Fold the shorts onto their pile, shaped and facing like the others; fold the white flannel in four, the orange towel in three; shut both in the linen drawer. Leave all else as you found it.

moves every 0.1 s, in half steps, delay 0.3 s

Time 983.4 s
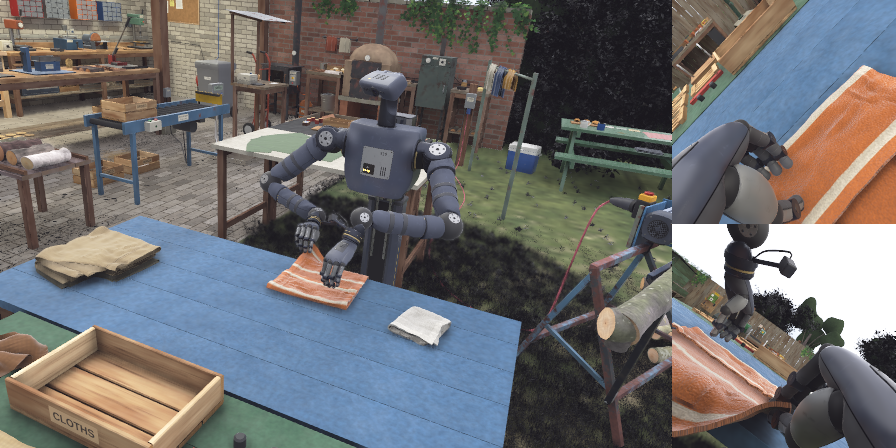C523 R491702656488565425489424436000t516535623i521547625m505544624r488546622l472549609e443676764 L512701598497600496561505579030t515476624i521431625m504430625r488430622l472428609e609660634

hold
hold
hold
L502500501
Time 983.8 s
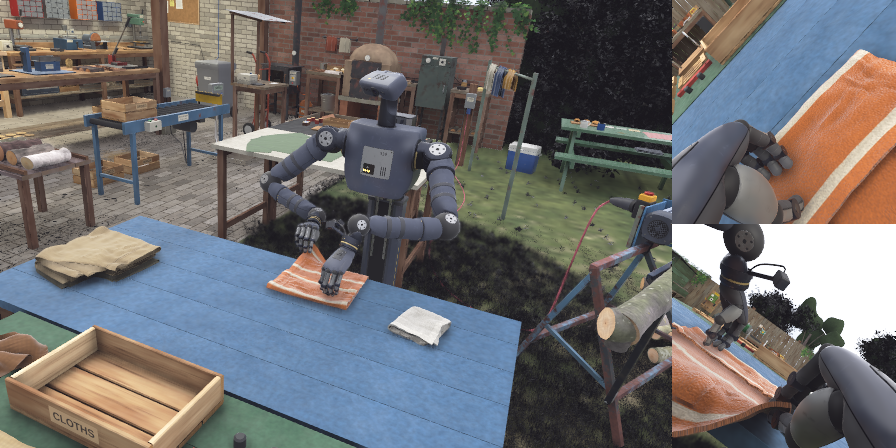C523 R491702656488565425489424436000t516535623i521547625m505544624r488546622l472549609e443676764 L512706597500600500561500579030t515476624i521431625m504430625r488430622l472428609e606660634

L502502501
L500504500
L500504500
L500504500
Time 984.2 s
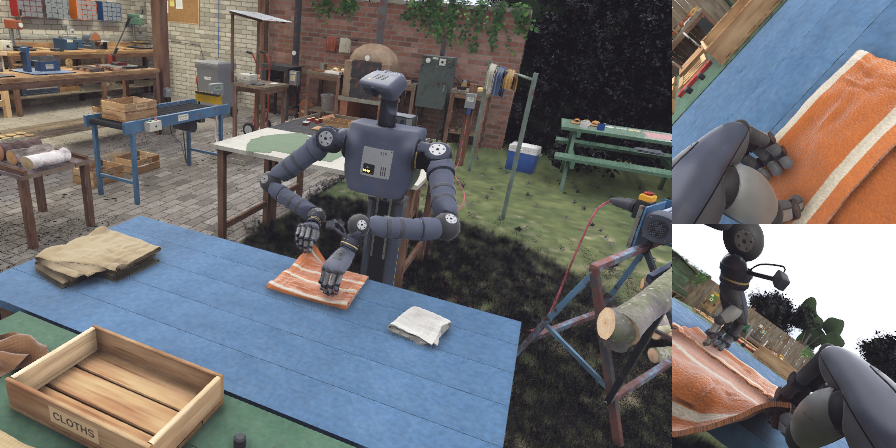C523 R491702656488565425489424436000t516535623i521547625m505544624r488546622l472549609e443676764 L512706597499600500561501579030t515476624i521431625m504430625r488430622l472428609e606661634

L500504500
L500504500
hold
L500504500
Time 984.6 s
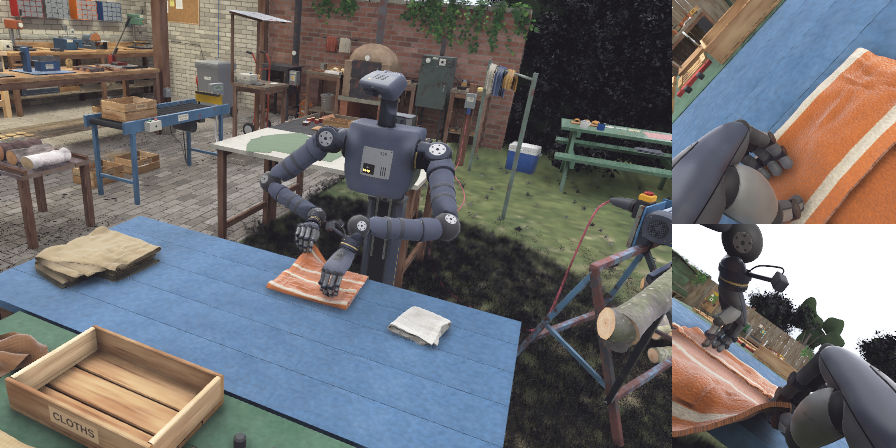C523 R491702656488565425489424436000t516535623i521547625m505544624r488546622l472549609e443676764 L512708597499600500561501579030t515476624i521431625m504430625r488430622l472428609e606661634

L500504500
L500506500
hold
L500504500i500500501m500500501
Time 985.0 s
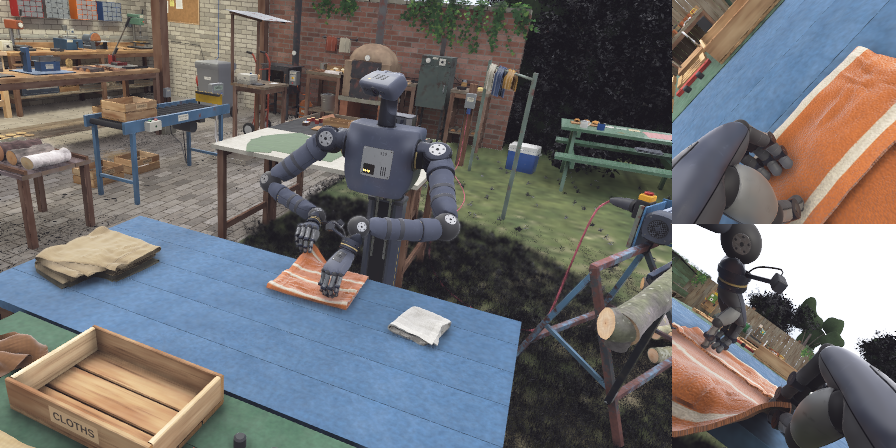C523 R491702656488565425489424436000t516535623i521547625m505544624r488546622l472549609e443676764 L512708597499600500561501579030t515476624i521431625m504430625r488430622l472428609e606661635

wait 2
Lt499500500
hold
R500500497
R498500496 L498504496
R496500492 L497506491
R494500488 L495504487
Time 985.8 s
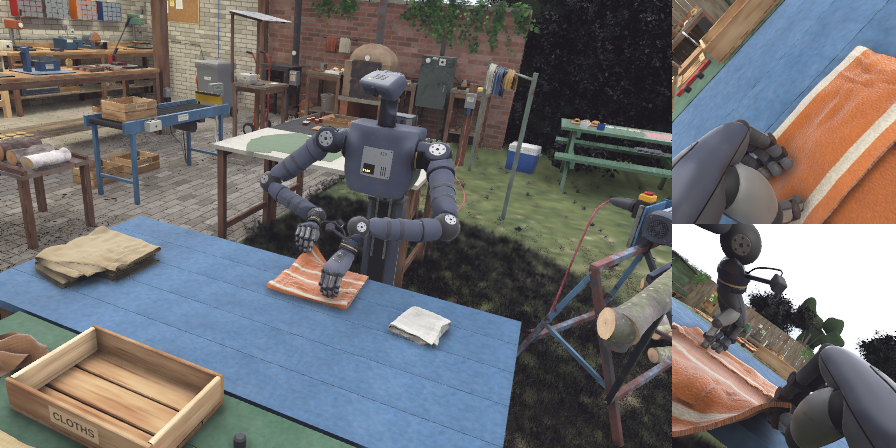C523 R491702656488565425489424436000t516535623i521547625m505544624r488546622l472549609e443676764 L512708597499600499561501579030t515476624i521431626m504431625r488430622l472428609e606662635

R492500487 L494504484i500498499
R493500485 L492506480t500499500
R491500484 L493506478
R491500484 L493504478t500498500m501498500
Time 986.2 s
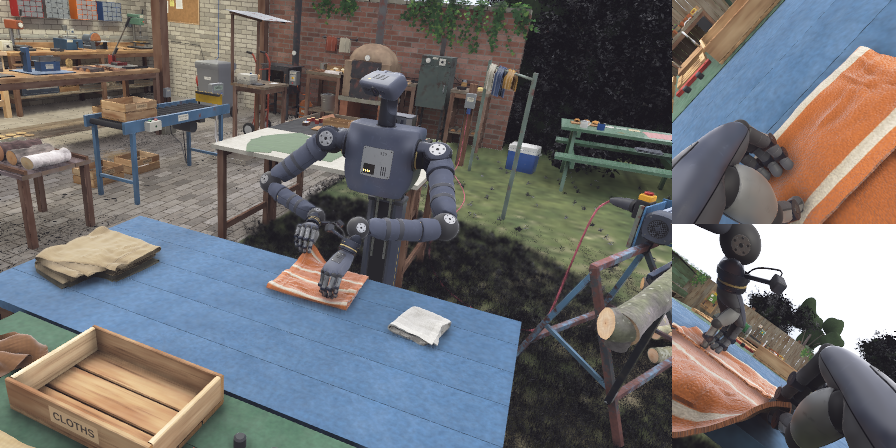C523 R491702654487564425489424436000t516535623i521547625m505544624r488546622l472549609e443676763 L511708596499600499561501579030t515476624i521432626m504432625r488430622l472428609e605661635

R490502483 L490504479i500498501
R490502483 L490506479
R491500484 L492506480t501498500m500498501
R493500485 L494506481
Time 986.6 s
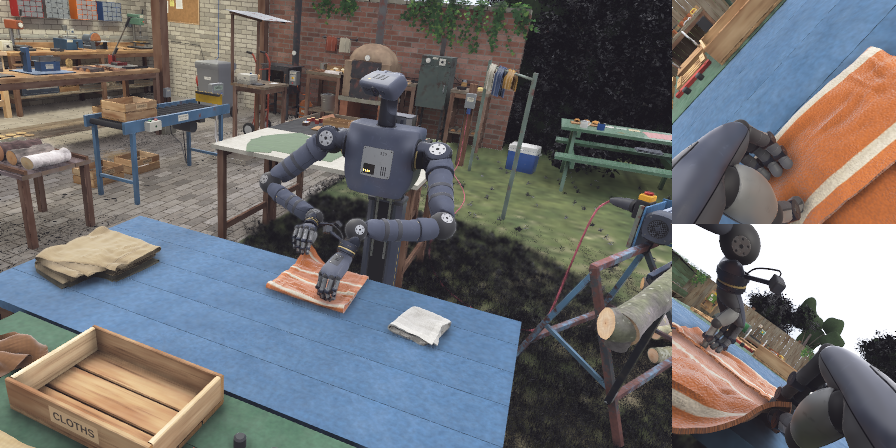C523 R489702651488565425489424436000t516535623i521547625m505544624r488546622l472549609e443676762 L509709592499600500561501579030t515476624i521431624m504432625r488430622l472428609e602660634

R495500487 L495506482m499498501
R495500489e495496489 L496506485m499498501
R496500492 L496506488
Lt500499500
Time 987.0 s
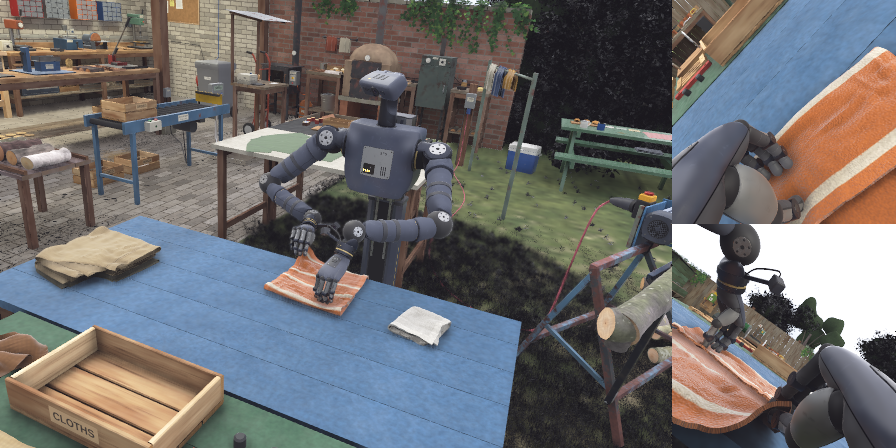C523 R487702649488565425489424436000t516535623i521547625m505544624r488546622l472549609e443676760 L508709588499600500561501579030t515476624i521431625m505431625r488430622l472428609e599659634

Lm500498501
hold
hold
hold
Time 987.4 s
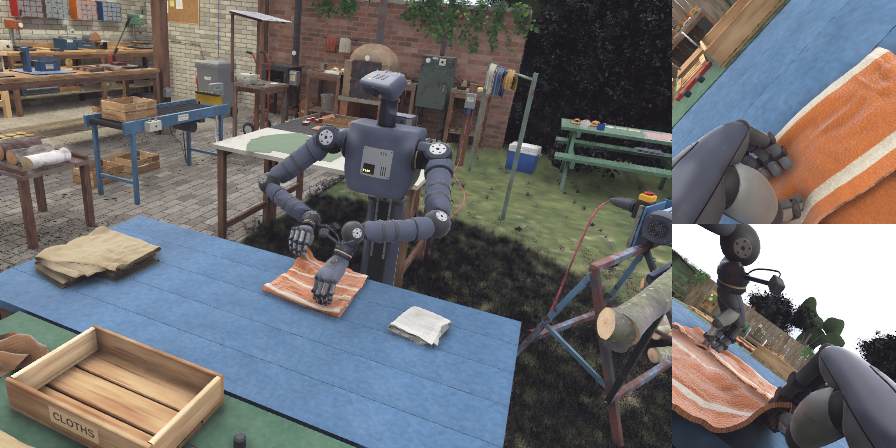C523 R486702647488565425489424436000t516535623i521547625m505544624r488546622l472549609e442675759 L507709586499600500561501579030t515475625i521431625m504431625r488430622l472428609e598659634

hold
R500502497 Li501499501
Lt499499500
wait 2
L500492500i500498500
L502478501
L502464501t500501500
L502458504i499501500m500501500
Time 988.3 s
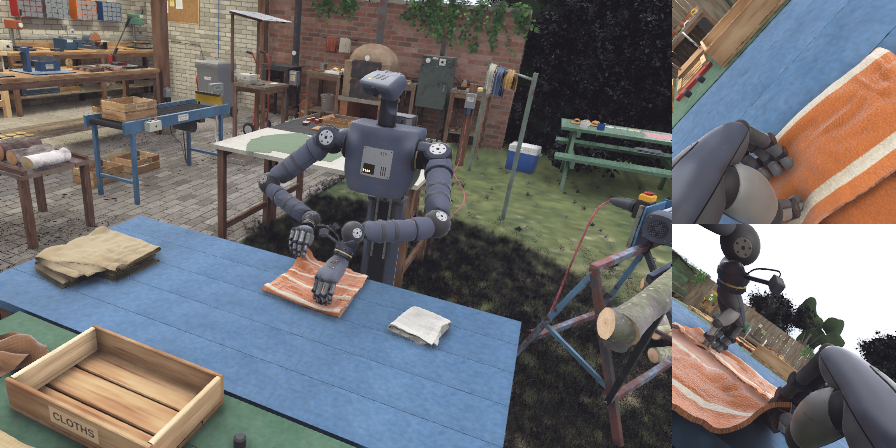C523 R486702646488565425489424436000t516535623i521547625m505544624r488546622l472549609e442675759 L507708586499600499561501579030t515475625i522431626m504431625r488430622l472428609e598659634

L508464513495500504500
L515478520490500508500m500501499
L524486532486500510500e554510503
L532488542484500513500e564514506
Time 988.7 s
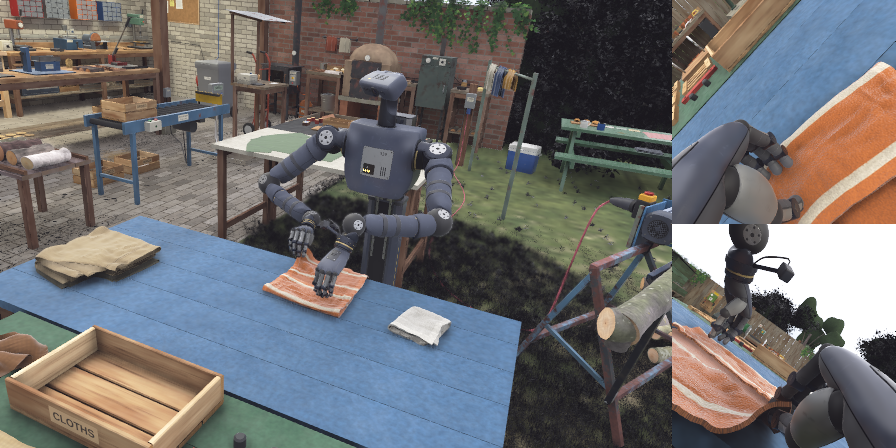C523 R486702646488565425489424436000t516535623i521547625m505544624r488546622l472549609e442676759 L507701587499600499561501579031t515475625i521430626m504430626r488430622l472428609e599657633

L539490552484500513500
L544494560486500512500
L545494561486500512500
L545496561485500511500
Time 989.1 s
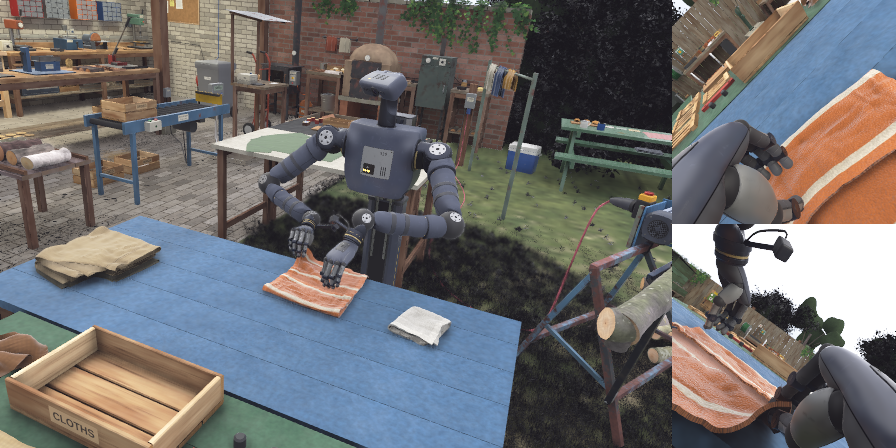C523 R486702646488565425489424436000t516535623i521547625m505544624r488546622l472549609e442675759 L511698592492599489560513579031t515476625i521430626m504430625r488430622l472428609e610659633

L542498559485500511500
L538502553486500510500
L536506550489500509500e548512526
L535510548490500508500
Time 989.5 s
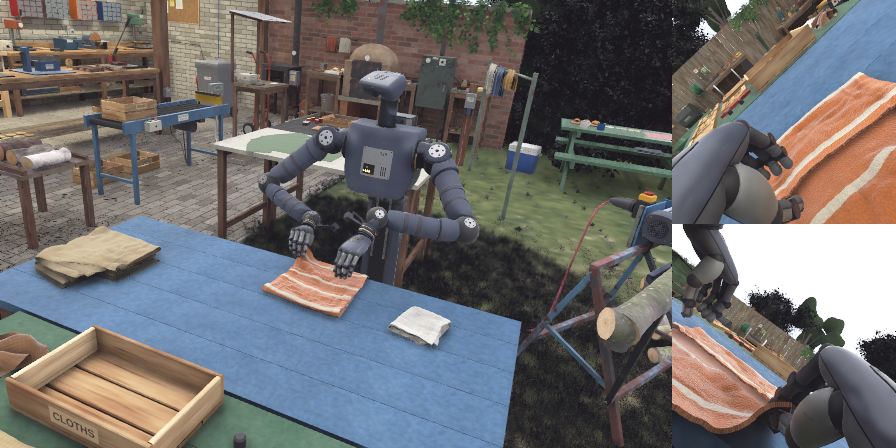C523 R486702646488565425489424436000t516535623i521547625m505544624r488546622l472549609e442676759 L522696606482595476558530576031t515476625i521430626m504430625r488430622l472428609e624664638

L533514547490500508500
L533520547490500508500
L533522547490500508500
L531526546490500508500
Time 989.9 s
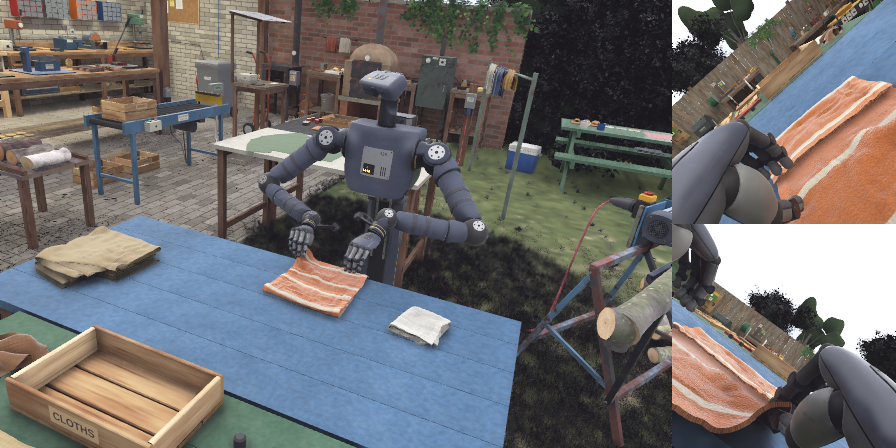C523 R486702646488565425489424436000t516535623i521547625m505544624r488546622l472549609e442675759 L529697617476591468555540573031t515476625i521430626m504430625r488430622l472428609e635668645

L529526542493500507500
L524526539493500507500e528508529
L520522531494500505500
L514518522495500504500
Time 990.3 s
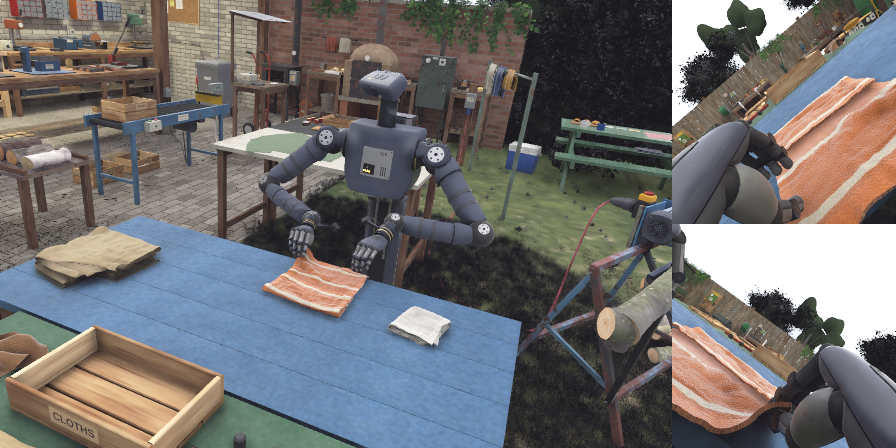C523 R486702646488565425489424436000t516535623i521547625m505544624r488546622l472549609e442676759 L536702627470587461553549569031t515476625i521430626m504430625r488430622l472428609e644672653

L508510513
hold
hold
hold
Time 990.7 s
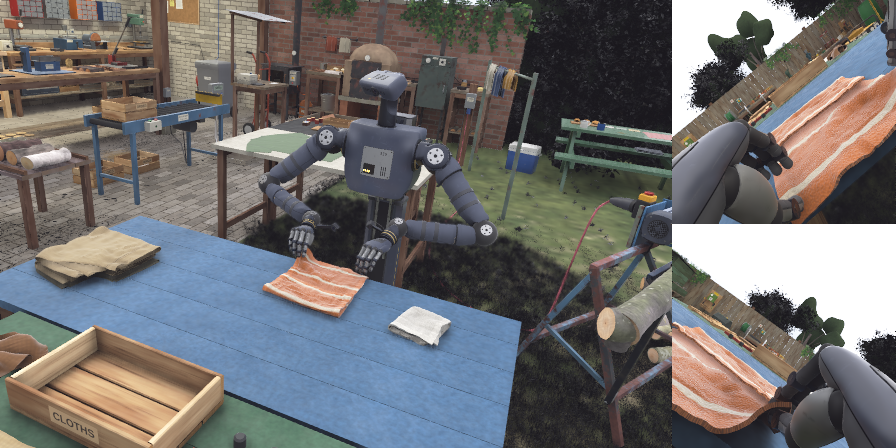C523 R486702646488565425489424436000t516535623i521547625m505544624r488546622l472549609e442675759 L540706632467584457551554567031t515476625i521430626m504430625r488430622l472428609e649674659

hold
L503504507
L505510513
L504514512
L503516507
L500516500
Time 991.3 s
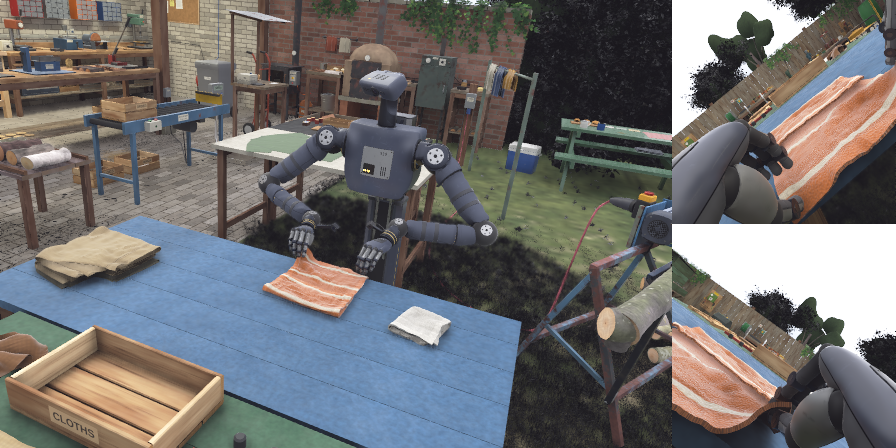C523 R486702646488565425489424436000t516535623i521547625m505544624r488546622l472549609e442675759 L540707633467584457551554567031t515476625i521430626m504430625r488430622l472428609e649674660

L500516497
L496512492
L494508488
L495502489
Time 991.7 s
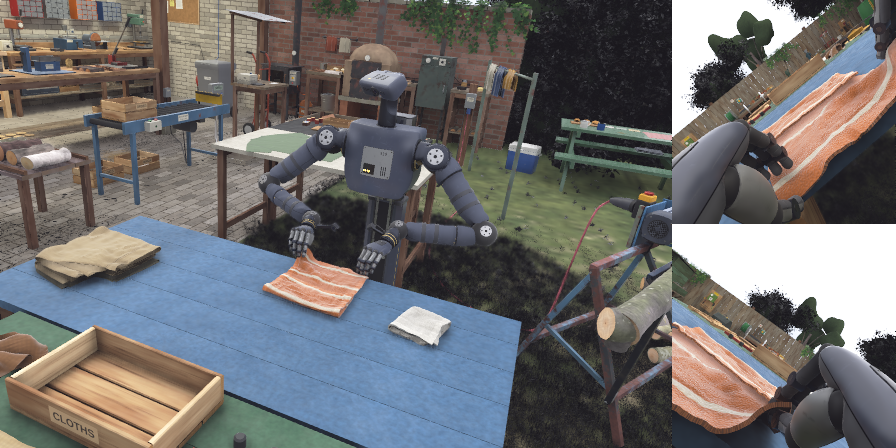C523 R486702646488565425489424436000t516535623i521547625m505544624r488546622l472549609e442675759 L541709635467584457551554567031t515476625i521430626m504430625r488430622l472428609e650675661

hold
L500500500
hold
hold
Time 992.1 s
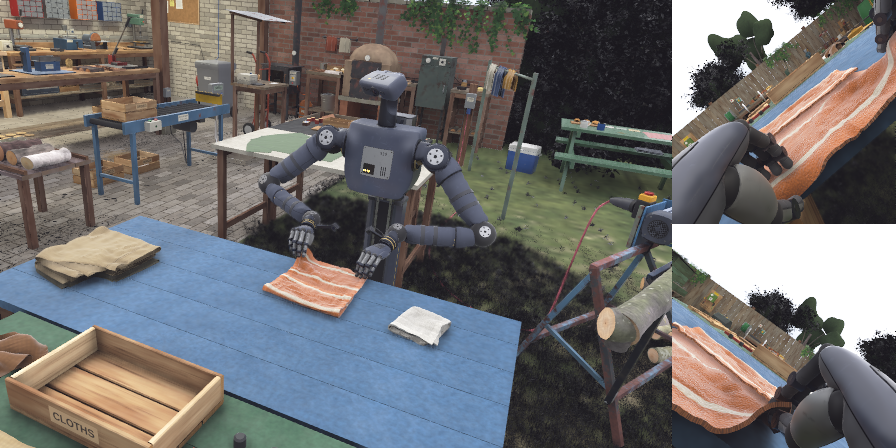C523 R486702646488565425489424436000t516535623i521547625m505544624r488546622l472549609e442675759 L540712633467584457551554567031t515476625i521430626m504430625r488430622l472428609e649676661

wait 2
L500504500
L500506500
L500506500
L500506500
L502506501i500500499m500501500
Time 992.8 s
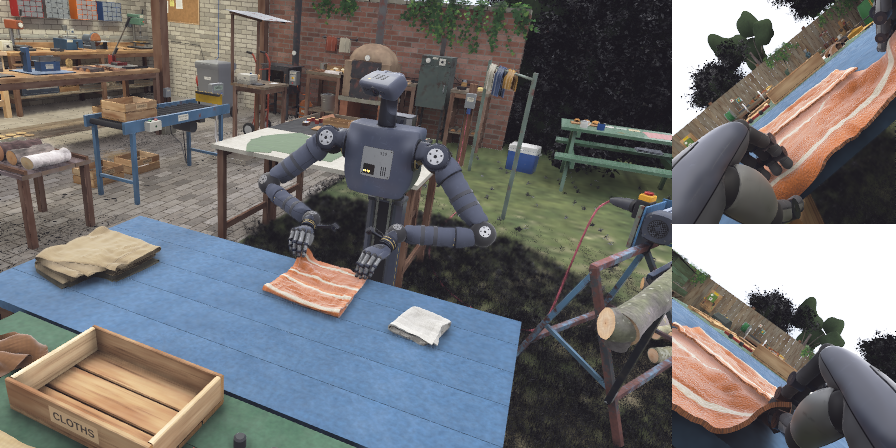C523 R486702646488565425489424436000t516535623i521547625m505544624r488546622l472549609e442675759 L540712633467584457551554567031t515476625i521430626m504430625r488430622l472428609e649676661

hold
Li501501499
Lm500502500
L500504500
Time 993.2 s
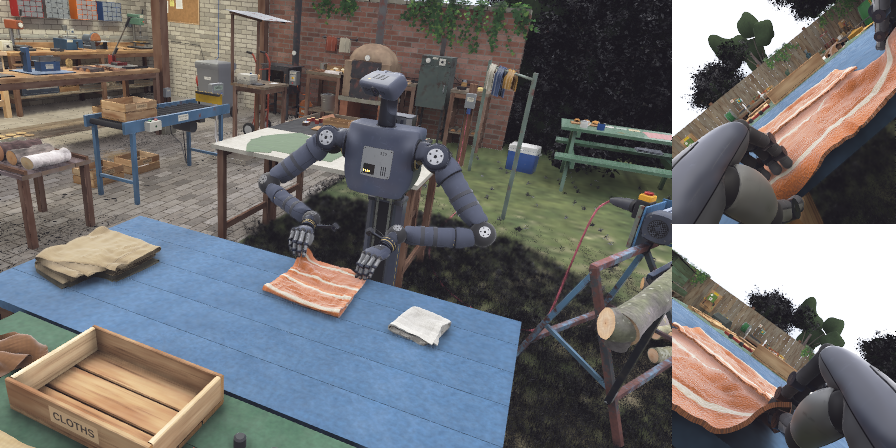C523 R486702646488565425489424436000t516535623i521547625m505544624r488546622l472549609e442675759 L540713633467584457551554567031t515476625i521430626m504430625r488430622l472428609e649676662

Li500502500
hold
Lm500503500
Lt500494500i500504500m500505500r500505500l500505500
L500504497
L500504497t500494500i500504500m500503500r500505500l500505500
L500504497i500505500m500500499r500503500
L500504497t501492498i500504499m500503499r500504500l500504500
L500502497t502476491i499513496m500508498
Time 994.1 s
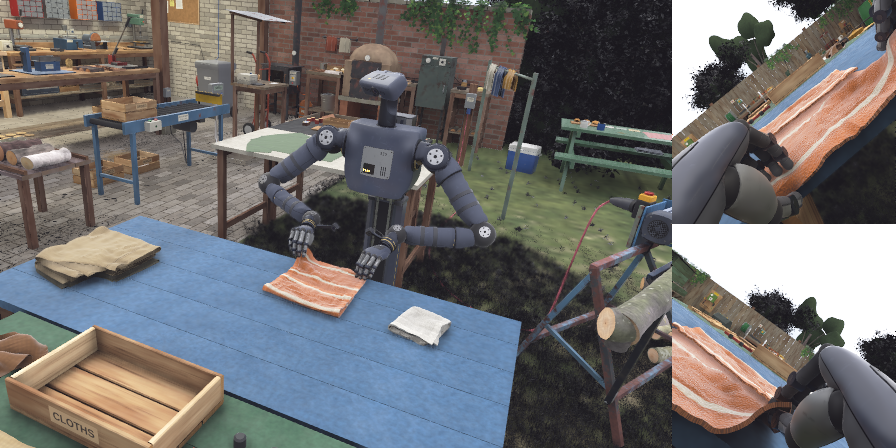C523 R486702646488565425489424436000t516535623i521547625m505544624r488546622l472549609e442675759 L539712633467584457551555567024t515471625i521433625m504432626r488434622l472432609e649676662

L500502497t504465483i499520493m500512497r500503500
Li499518494
Lt502476489i500513496r500502500l501501500
Lt501485493i500509497m501503499l501502500
